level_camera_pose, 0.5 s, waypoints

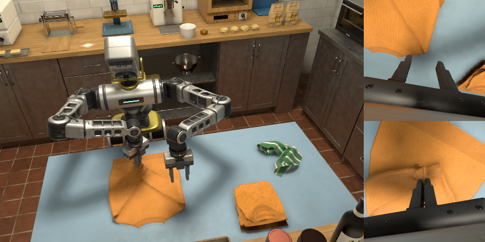R -226 1031 1007, -1 100 0, 68 0 74, 4. L -33 971 858, 2 99 -15, 98 1 18, 51. Base. Camera 1932, -2 62 79, 100 2 0
R444758502499600500568500574004 L492743464502599485598501518051 B500500500

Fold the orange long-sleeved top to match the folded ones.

R450769504500600500555500584000
